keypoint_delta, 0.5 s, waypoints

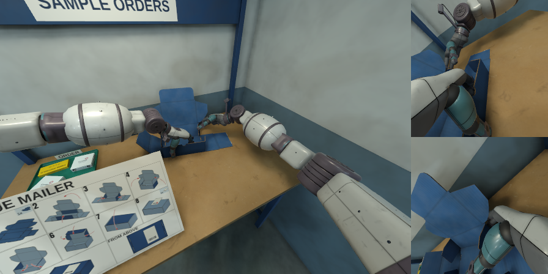R -45 482 678, -90 27 -35, -19 48 86, 119, tips 21 -11 153, 30 146 146, 6 128 155. L -129 541 530, -5 100 -4, -74 -7 -67, 92, tips 21 -3 154, 30 -115 155, 6 -117 154. Base. Head 3 40. Camera 567, 0 64 77, 100 0 0

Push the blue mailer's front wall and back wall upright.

R502499491501505500499496505t503478488i500517483m500521488 L500506501493497493501503500t500504500i500499500m500500501 B500500500
